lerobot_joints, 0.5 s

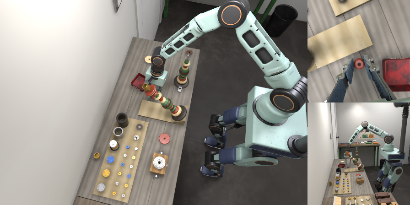R joints 33 58 29 94 -21 35 -81, 554 -56 33, 3 21 -98, 99 -14 0, 30. Torso joints 403. Base. Camera 443 466 1077, 9 -42 -91, -97 -23 1
{"j1.pos": 33.0, "j2.pos": 58.0, "j3.pos": 28.7, "j4.pos": 93.7, "j5.pos": -21.2, "j6.pos": 35.3, "j7.pos": -80.6, "grip.pos": 21, "t1.pos": 403.0, "forward.pos": 0.0, "left.pos": 0.0, "turn_left.pos": 0.0}

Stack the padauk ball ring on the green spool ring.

{"j1.pos": 41.0, "j2.pos": 44.1, "j3.pos": 33.4, "j4.pos": 101.3, "j5.pos": -16.0, "j6.pos": 41.5, "j7.pos": -80.8, "grip.pos": 13, "t1.pos": 403.0, "forward.pos": 0.0, "left.pos": -0.1, "turn_left.pos": 0.0}
